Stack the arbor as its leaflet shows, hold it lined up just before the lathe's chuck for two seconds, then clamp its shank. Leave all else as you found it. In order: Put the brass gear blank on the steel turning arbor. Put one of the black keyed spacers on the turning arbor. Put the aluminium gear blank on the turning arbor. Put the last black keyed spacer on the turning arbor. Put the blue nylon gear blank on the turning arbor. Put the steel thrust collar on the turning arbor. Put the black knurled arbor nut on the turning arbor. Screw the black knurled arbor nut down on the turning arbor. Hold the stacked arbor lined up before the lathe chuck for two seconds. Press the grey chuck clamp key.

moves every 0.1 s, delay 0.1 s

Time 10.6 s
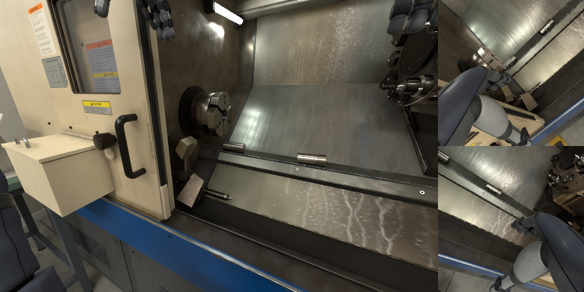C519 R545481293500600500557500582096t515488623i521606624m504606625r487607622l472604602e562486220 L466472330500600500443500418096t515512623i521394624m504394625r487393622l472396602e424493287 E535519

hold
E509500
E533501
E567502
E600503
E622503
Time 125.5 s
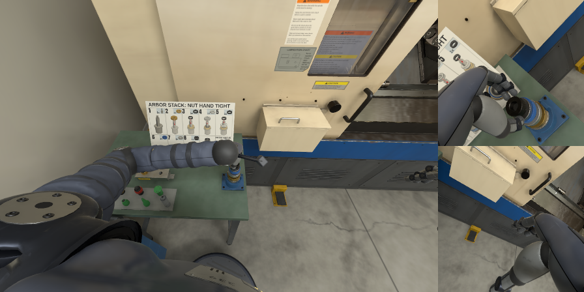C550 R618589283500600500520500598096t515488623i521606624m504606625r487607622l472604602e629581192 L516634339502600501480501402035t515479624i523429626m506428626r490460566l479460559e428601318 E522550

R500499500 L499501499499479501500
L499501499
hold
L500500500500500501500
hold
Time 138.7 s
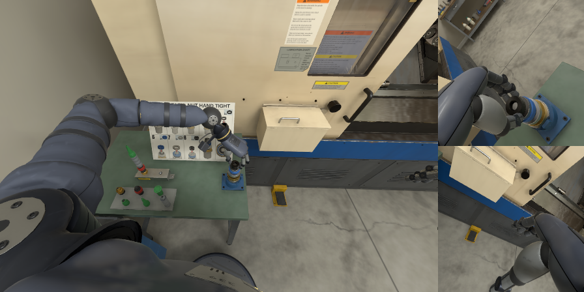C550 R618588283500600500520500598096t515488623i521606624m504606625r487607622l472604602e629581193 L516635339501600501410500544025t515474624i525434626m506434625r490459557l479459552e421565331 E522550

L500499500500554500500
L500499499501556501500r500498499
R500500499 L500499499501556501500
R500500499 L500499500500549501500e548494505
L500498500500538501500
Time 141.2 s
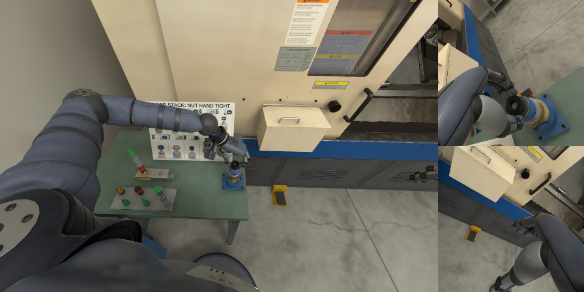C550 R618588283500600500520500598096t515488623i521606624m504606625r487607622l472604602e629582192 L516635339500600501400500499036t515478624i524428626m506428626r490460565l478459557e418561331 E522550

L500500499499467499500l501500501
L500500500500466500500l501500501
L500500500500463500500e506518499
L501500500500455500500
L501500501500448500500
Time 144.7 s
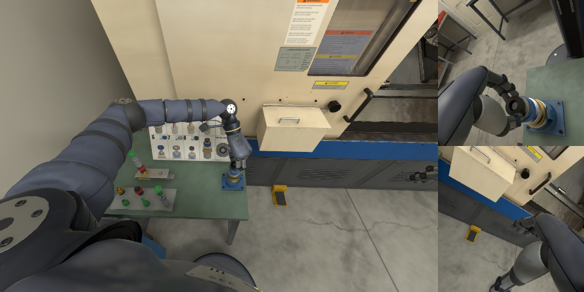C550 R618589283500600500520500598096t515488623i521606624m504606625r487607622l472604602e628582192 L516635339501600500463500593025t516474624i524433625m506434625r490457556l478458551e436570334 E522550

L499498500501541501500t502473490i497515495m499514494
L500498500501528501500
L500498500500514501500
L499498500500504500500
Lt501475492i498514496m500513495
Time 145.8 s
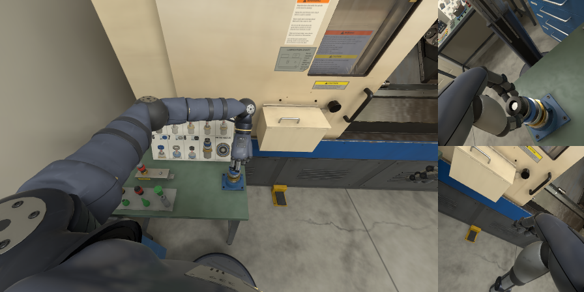C550 R618589283500600500520500598096t515488623i521606624m504606625r487607622l472604602e628582192 L516635339501600500511500599029t515476625i524432626m505432626r490457556l478458551e452569336 E522550

L500501500500456500500i500497499m500497499e460503497
L499500500500448500500t500502500i500498500
L498500499499445499500r500501502l500501501e450498492
L499500499499446499500r500502506l501502505
L500500499500451499500m501500500r500501504l500501504e462490491
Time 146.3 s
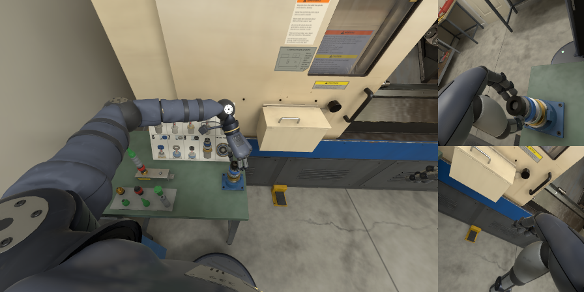C550 R618589283500600500520500598096t515488623i521606624m504606625r487607622l472604602e629582192 L516635339500600501436499576036t516479624i524428625m505428625r490457556l478458551e432569334 E522550

L500500499500456499500r500503504l501502504e471485493
L500500500500461499500r500502504l501502503
L500500500500466499500t500499500l501501503
L500500499499469499500r500500502e493486499
L499500498499470500500r500500502l500500501
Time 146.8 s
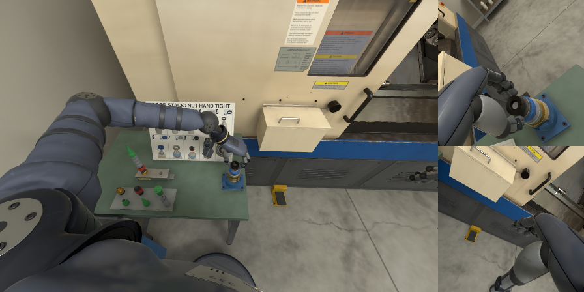C550 R618589283500600500520500598096t515488623i521606624m504606625r487607622l472604602e628582192 L516635339500600501400500508036t516479624i524428625m506428625r490461564l479462557e417563330 E522550

L500500499499468500500l500500501
L500501499500466500500r500499501l500500501
L500500500500465500500r500499501
L500500501500458500500
L501500501500450500500
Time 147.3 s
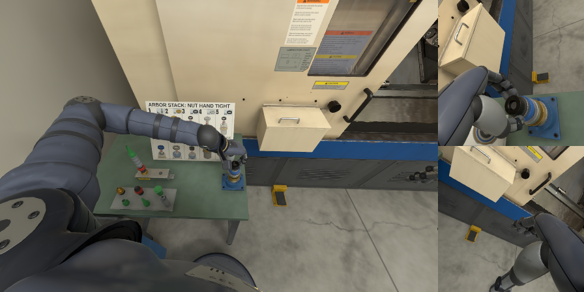C550 R618589283500600500520500598096t515488623i521606624m504606625r487607622l472604602e629582192 L516635339500600500413500451035t516478624i524428625m506428625r490460566l479461559e416567329 E522550

L501500501500445500500e535526506
L501500501500445500500
L501500500501453501500
L500500499500464501500e535515502
L499500499500479501500
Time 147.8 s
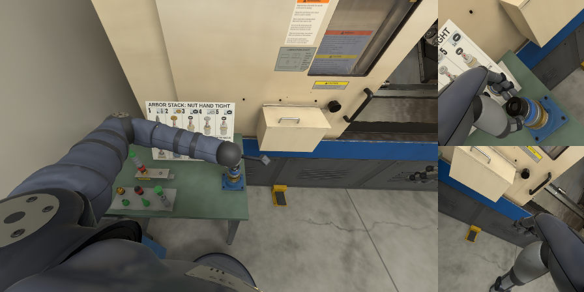C550 R618589283500600500520500598096t515488623i521606624m504606625r487607622l472604602e628582192 L516635339502600500487501401035t516478624i524428625m506428625r490460566l479461559e433580331 E522550

hold
hold
hold
L500500500500502500500t499498500i500502500m500502500
L501500500500506500500t499496500i500505500m500505500
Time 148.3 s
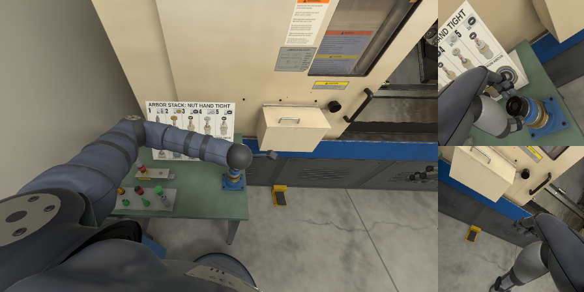C550 R618589283500600500520500598096t515488623i521606624m504606625r487607622l472604602e629582192 L516635339501600501506501400035t516478624i524428625m506428625r490460566l479461559e438582331 E522550

L500500500500516500500t500496500i500505500
L500500500500528500500t500501500i500505500m500505500
L499500500500541500500t500499500i500501500m500501500e464480498
L499500500500551500500t500488497i499504498m500504498r500500499l500499499
L499500499500554500500t501477493i499509497m499509496r500500497l501499498
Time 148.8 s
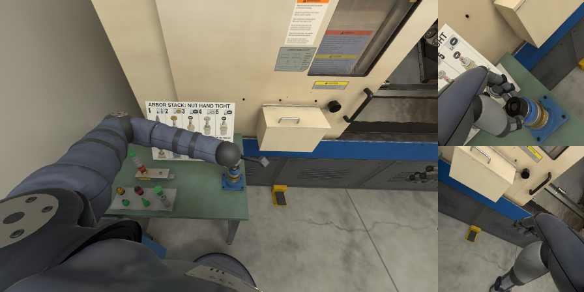C550 R618589283500600500520500598096t515488623i521606624m504606625r487607622l472604602e628582192 L516635339500600500466501406030t515477624i524433626m506433626r490460566l479461559e428577331 E522550

L500499499500553500500t502471490i498514496m499512495l501499497e473470497
L500499499500545499500t502474491i498515496r500500497e486467501
L500499500500537499500i498516496r500500497l500500498
L500498500500532499500r500500497l500500498
L500498500500531500500r500500497l500500498
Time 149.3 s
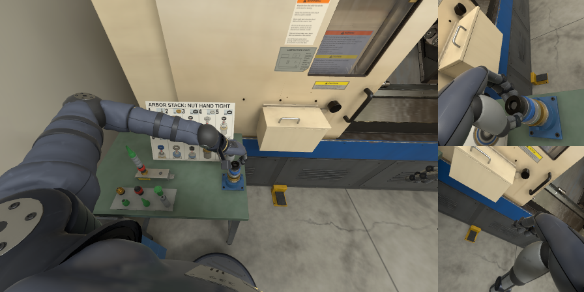C550 R618589283500600500520500598096t515488623i521606624m504606625r487607622l472604602e629582192 L516636339500600501406500466025t516473624i524432625m505434625r490460562l479460556e416562330 E522550

L500499500500530500500t500481495i498512497m501509497r500500497l500499498
L500499500500528500500t500483495i498511497m501508497l500499498
L500498500500528500500t500480494i498512496m500509496r500499498l500499498e504517500
L500499500500534500500t501477493i498514496m500511496l500499498e508533499
L500498500500543500500t500479494i498512497m500509497r500499498e518534501
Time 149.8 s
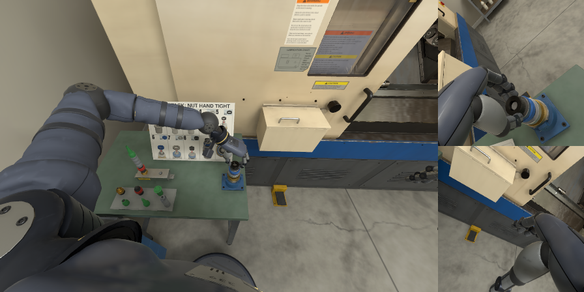C550 R618589283500600500520500598096t515488623i521606624m504606625r487607622l472604602e628582192 L516636339500600501402500519026t515474624i524432625m506434625r490460558l478459552e420560332 E522550

L500498500501550500500r499499499
L500499499501553500500t500477493i498514496m500511496r499499499
L500499499500555500500t500480494i499513496m500510496r500498499
L500499499500556500500t501477492i498514495m500511495e551498508
L499498500501552500500t501474491i498515495m500513495
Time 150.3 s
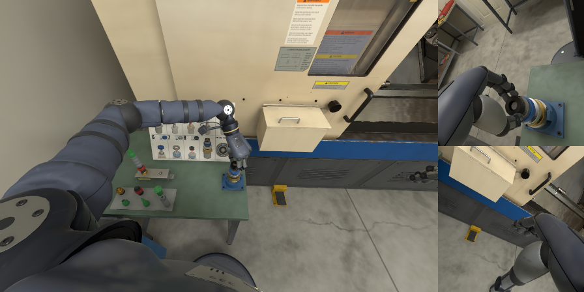C550 R618589283500600500520500598096t515488623i521606624m504606625r487607622l472604602e628582192 L516635339501600500454500589026t515473624i524433626m506433625r490458556l478458551e436571334 E522550

L500498500501541501500m500512495
L500498499501528501500
L499498499501514501500t502474491
L499498500
hold
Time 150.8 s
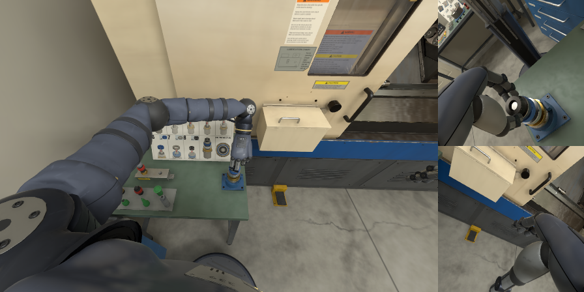C550 R618588283500600500520500598096t515488623i521606624m504606625r487607622l472604602e628581192 L516635339501600500517500599025t515474624i525433625m507434625r490457556l478458551e453570336 E522550

hold
L499498500500498500500t501484496i498509498m500508498
L499499500500494500500t500497500i500501500m500501500
L499499500500484500500t500501500i500499500m500499500e486499500
L499499500500472499500t500502500i500498500m500498500
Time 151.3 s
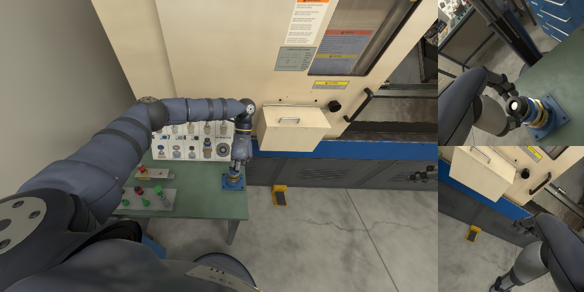C550 R618588283500600500520500598096t515488623i521606624m504606625r487607622l472604602e628582192 L516635339500600500510500599028t514475625i525432626m507432626r490457556l478458551e452570336 E522550

L499500500500459499500t501503499i500497499m500497499e462501498
L499501500500449500500
L499501500499445500500t501502500i500498500r500501501l500501501
L499500499499445499500m500499500r500501502e450496490
L500500499500449499500i499500500r500502506l501502505
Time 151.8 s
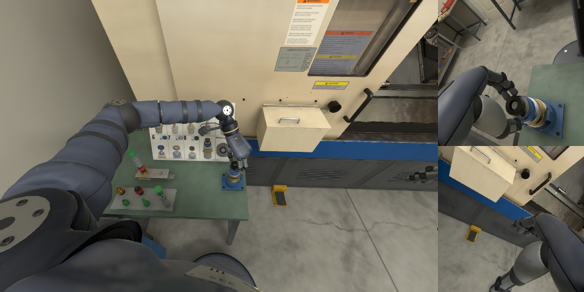C550 R618589283500600500520500598096t515488623i521606624m504606625r487607622l472604602e629582192 L516636339500600500433500574035t515479624i525428625m507429625r490458556l478459551e433571334 E522550

L500500499500454499500i499500500r500501504l501501504e469485493
L500500499500459499500r500503504l501502504
L500500500500464499500r500502503l500500504
L500500499499468499500t500499500r500501503e491488498
L500500499499469499500l500500502
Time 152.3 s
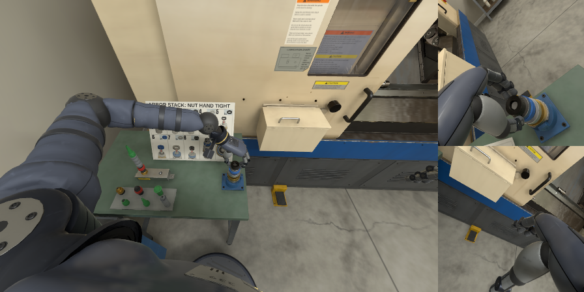C550 R618588283500600500520500598096t515488623i521606624m504606625r487607622l472604602e629582193 L516635339500600501400500505036t515479624i524428625m507429625r491461563l479461558e418564330 E522550

L500500499499468500500r500500502
L500500499500467500500r500499501
L500499500500465500500r500499501
L500500501500459500500
L501500501500451500500e521524503
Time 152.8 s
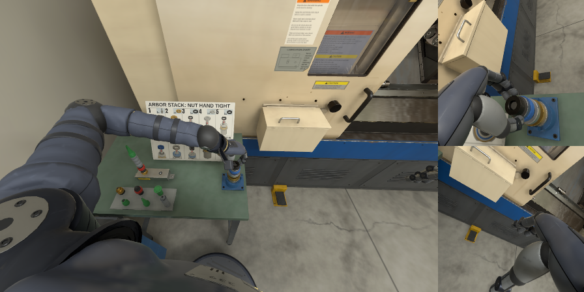C550 R618588283500600500520500598096t515488623i521606624m504606625r487607622l472604602e629582193 L516635339500600500415500447035t515478624i524428625m507429625r491460565l479461559e416567329 E522550

L501500501500446500500
L501500500500445500500
L501501499500451501500e543522505
L500500499500462501500
L499500500500476501500
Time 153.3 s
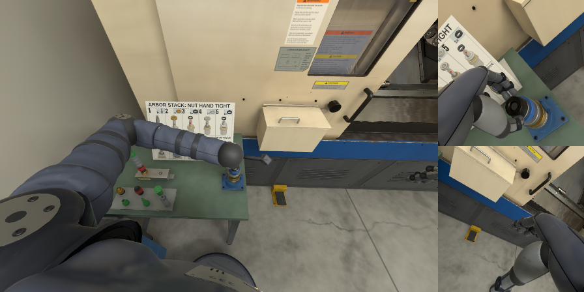C550 R618589283500600500520500598096t515488623i521606624m504606625r487607622l472604602e628582192 L516635339502600500491501400035t515478624i524428625m507429625r491460566l479461559e432580331 E522550

hold
L500500500500498501500
L500500500
hold
L500500500500501500500t500495500i500504500m500504500
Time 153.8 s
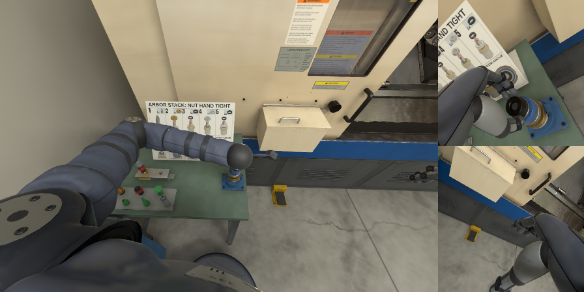C550 R618588283500600500520500598096t515488623i521606624m504606625r487607622l472604602e629582192 L516635339501600501506500400035t515478624i524428625m507429625r491460566l479461559e438583331 E522550

L500500500500503500500
L499500500500512500500t500499500i500504500m500504500
L499500500500524500500t500501500i500504500m500499500
L499500500500536500500t500498500i499500500m499500500e468482499
L500500500500547500500t501486497i499504499m499505498r499500499l500500499
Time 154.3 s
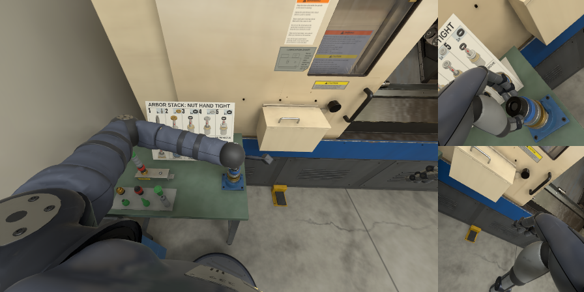C550 R618589283500600500520500598096t515488623i521606624m504606625r487607622l472604602e628582192 L516635339501600500481500402031t515477625i524432625m507431625r491460566l479461559e433581331 E522550

L499500500500553500500t502476493i499510497m500511496r500500497l501500497e460473495
L499500500500554500500t501471490i499514496m500513495r500500497
L500499500500549499500t501474491r500500497l501499497e479469499
L500499500500540499500t500474491i498514496m499514495r500500497
L499499500500534499500r500500497l500500498
